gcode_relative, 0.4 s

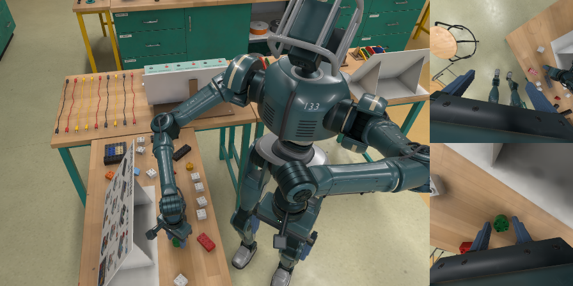R 514 -178 21, -2 0 -100, -5 -100 0, 46. L 530 160 371, 0 0 -100, 0 -100 0, 110. Base. Camera 935 243 1044, -61 -39 -69, -55 84 1

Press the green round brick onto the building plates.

T1 G91 G1 X0.0 Y0.3 Z-0.9 A0.0 B0.0 C0.0 S5.7
